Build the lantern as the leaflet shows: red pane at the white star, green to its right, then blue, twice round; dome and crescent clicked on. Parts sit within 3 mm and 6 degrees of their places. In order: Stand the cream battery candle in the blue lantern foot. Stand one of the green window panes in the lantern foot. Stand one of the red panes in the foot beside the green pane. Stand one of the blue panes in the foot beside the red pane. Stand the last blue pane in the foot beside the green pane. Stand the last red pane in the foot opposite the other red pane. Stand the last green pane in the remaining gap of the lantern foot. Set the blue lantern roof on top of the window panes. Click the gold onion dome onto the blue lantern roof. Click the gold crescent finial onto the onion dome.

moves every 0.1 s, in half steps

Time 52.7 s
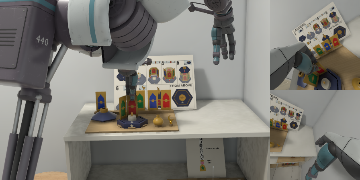C512 R578546587500600501549499587119t521486652i530630654m506630654e591436465 L493597656501599510502510401000t521452653i529433655m505431654e388496631

hold
hold
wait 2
L498502501500504500500
L498502501500508500500t501489497i500509497m501503499
Lt500496499i500503499m500501500
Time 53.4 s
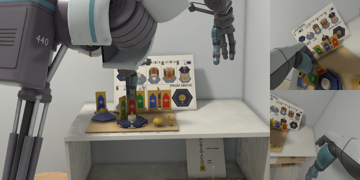C512 R578546587500600501549499587119t521486652i530630654m506630654e591436465 L493597656501599510499510401000t521452654i529433655m505431654e387496631

L499502498t500501500i500499500m500499500
hold
Lt500501500m500499500
Li500499500m500499500
Lt500503500i500497500m500497500
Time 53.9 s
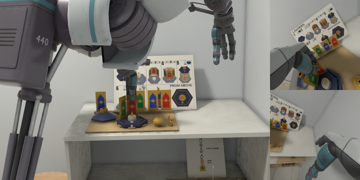C512 R578546587500600501549499587119t521486652i530630654m506630654e591436465 L493597656501599510498510401003t521454654i529431656m505430654e387496631

Lt500504500i500495500m500496500
hold
Lt500501499i500497499m500499500
Li500499499m500501500
hold
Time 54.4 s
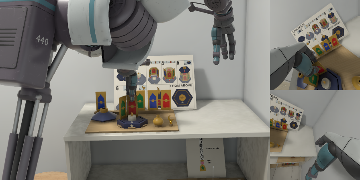C512 R578546587500600501549499587119t521486652i530630654m506630654e591436465 L493597656501599510498510401010t521457653i529427654m505427654e387496631

Li500501500
hold
hold
hold
Lt500502500i500497500m500497500
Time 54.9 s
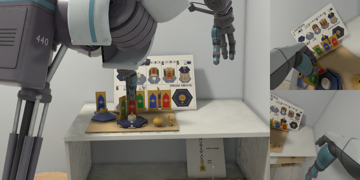C512 R578546587500600501549499587119t521486652i530630654m506630654e591436465 L493597656501599510498510401009t521457653i529427655m505427654e387496631

Lt500503500
hold
hold
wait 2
L500482500t500503500i500497500m500497500
L501464502
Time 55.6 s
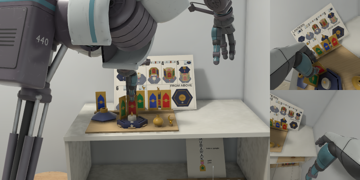C512 R578546587500600501549499587119t521486652i530630654m506630654e591436465 L493597656501599510498510401016t521460653i529424655m505424654e387495631

L506448508e495470496
L513448515e500470497
L534460540e524478500
L552482561498500501500t501499500i500502500m500502500e544490503
L564496577498502501500t501498500i500501500m500501500e555504504
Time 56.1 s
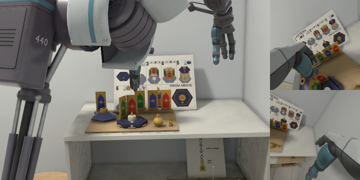C512 R578546586500600501549499587119t521486652i530630654m506630654e591436465 L499586663501600510498510401020t521462653i529422655m505422654e390490630

L565500579t501494499i500504499m501502499e560508504
L561500577t500501500i501500500m501500500e561510502
L560498572500500500500t500497499i500503499m500502499e562508500
L553504563t500502501i500499501m500500501
L544508554t500498500i500501500m499500500
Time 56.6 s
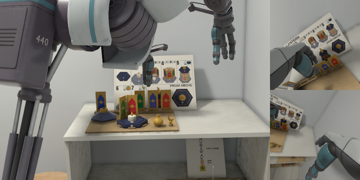C512 R578546587500600501549499587119t521486652i530630654m506630654e591436465 L513586680500600508497508400015t522460652i530425654m506424654e406492631

L529520536t501494499i500504499m500501500
L515528521t500501500i500499500m500499500
L506520508502502499500
Lt499504501
hold
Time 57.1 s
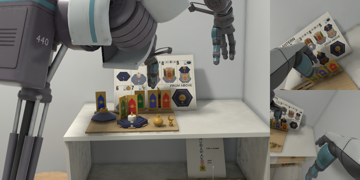C512 R578546587500600501549499587119t521486652i530630654m506630654e591436465 L518590687500600508496508400017t521460653i530424654m506423654e410496631

hold
L500514500e507500500
L502528499500498500500
L502536499m500501500
L500534500t500498500i500501500
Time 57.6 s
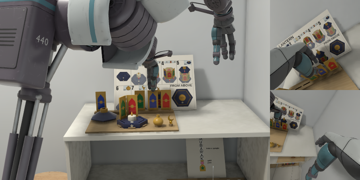C512 R578546587500600501549499587119t521486652i530630654m506630654e591436465 L518595687500600508497508400017t521461653i530423655m506423654e412498631

L500528500t500495500i500505500m500505500
L499522498
L499512498t500496500i500505500m500505500
L500504500t500496500i500505500m500505500
Lt500496500i500505500m500505500
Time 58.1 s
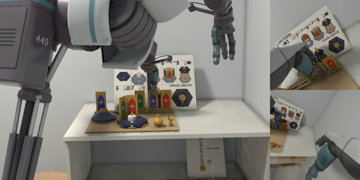C512 R578546587500600501549499587119t521486652i530630654m506630654e591436465 L518599687500600509497509400005t522455653i530429655m506429654e412501631

Lt500496500i500506500m500505500
Lt500501500i500503500m500502500
Lt500495498i500503498m500501499
Lt501489496i500505497m500502498
Lt502485495i500507497m500503498
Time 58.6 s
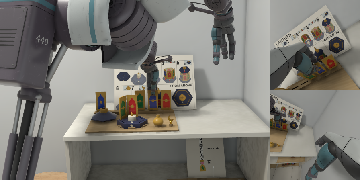C512 R578546587500600501549499587119t521486652i530630654m506630654e591436465 L518600687500600509497509400000t521453653i530433654m506432654e413501631

L500496500
L500478497i499508497
L501460494t501488496m501504498e494470499
L499454481500508500500
L497464465500518500500
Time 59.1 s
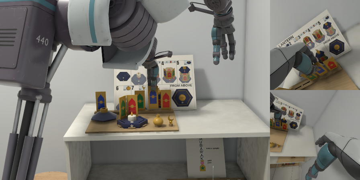C512 R578546587500600501549499587119t521486652i530630654m506630654e591436465 L518593685501600509495509400000t521452653i529433654m506432654e411497631

L495474456500530500500
L493480456498536501500
L489486458498540501500e446482500
L488492457499542498500e444482498
L485496456499542498500
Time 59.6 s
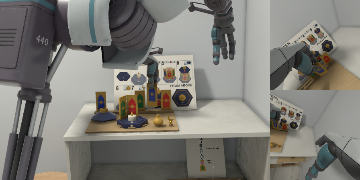C512 R578546587500600501549499587119t521486652i530630654m506630654e591436465 L517588674503600509465509407000t521452653i529433654m506432654e398492631

L482496459499540498500
L481500460498540501500
L481502460498540501500
L481502460497542500500e451488494
L479502458499542498500e455486493
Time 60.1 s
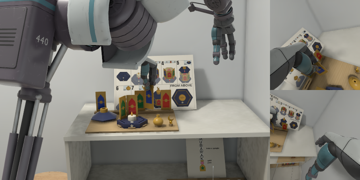C512 R578546587500600501549499587119t521486652i530630654m506630654e591436465 L512588664505600507435509425000t521452653i529433654m506432654e385490630

L479500461499540498500
L478502459497540500500
L476504460497536500500
L476508460499532498500e465500493
L473518466498520501500e462524495
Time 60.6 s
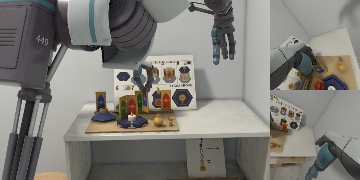C512 R578546587500600501549499587119t521486652i530630654m506630654e591436465 L507589653508600505414509450000t521452653i529433654m506432654e375488628

L473522473e466530498
L481518484
hold
hold
hold
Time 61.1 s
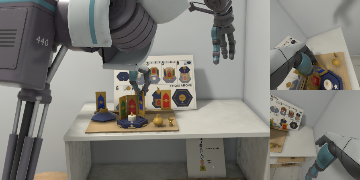C512 R578546587500600501549499587119t521486652i530630654m506630654e591437465 L503591650507600504412509453000t521452653i529433654m506432654e371492627

hold
hold
L498502501
L497506502
L495510504500498497500
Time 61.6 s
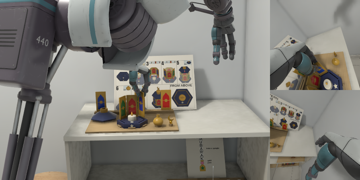C512 R578546587500600501549499587119t521486652i530630654m506630654e591437465 L503592650507600504412508453000t521452653i529433654m506432654e371492627

L497512502
L497514500
L500512500
L500512500
L500512500
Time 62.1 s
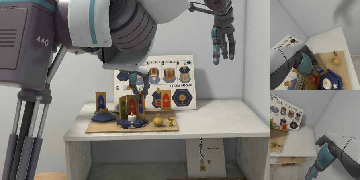C512 R578546587500600501549499587119t521486652i530630654m506630654e591437465 L503595650508600504413509452000t521452653i529433654m506432654e370495627

L500512500
L500512500
L500508500
L500504500
hold
hold
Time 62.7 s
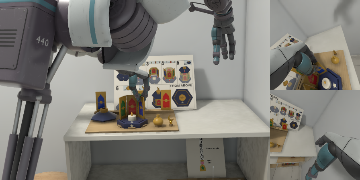C512 R578546587500600501549499587119t521486652i530630654m506630654e591437465 L503598650508600504413509452000t521452653i529433654m506432654e370497628

L500500500500504500500
L500500500500508500500t501491497i500506498m500503499
Lt500497499i500502499m500501499
Lt500501500i500499500m500499500
hold
Lt500501500i500499500m500499500
Lt500501500m500499500
